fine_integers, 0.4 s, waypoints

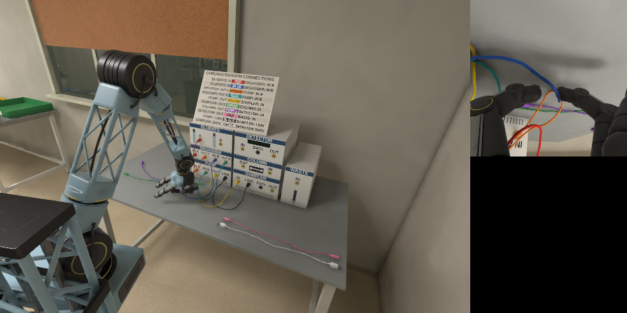R 626 -78 39, 32 21 -93, -34 93 9, 21, tips 0 -23 158, 30 125 157, 0 21 160, -30 124 157. Base. Camera -340 -492 774, 88 13 -45, 16 -99 4
62601,-7841,3943,-4630,27367,2165,2057,0,-2296,15777,3034,12471,15697,0,2091,15988,-3034,12447,15663,0,0,0

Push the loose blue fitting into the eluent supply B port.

62594,-7847,3946,-4622,27367,2163,751,0,-1684,15778,3034,12500,15670,0,1308,16001,-3034,12422,15733,3,1,-3
